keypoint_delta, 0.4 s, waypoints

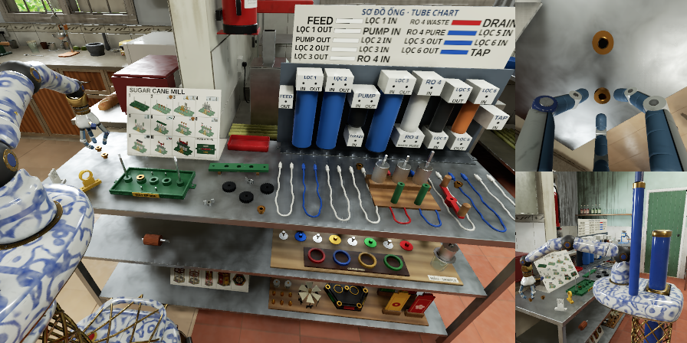R -732 609 1041, 1 100 0, -97 1 -24, 44, tips 0 -30 147, 26 15 146, -26 15 147. Base. Camera 649, 0 59 80, 100 0 0

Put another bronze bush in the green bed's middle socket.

R500518498503500502494500501t500500500i500500500m500500500 B500500500
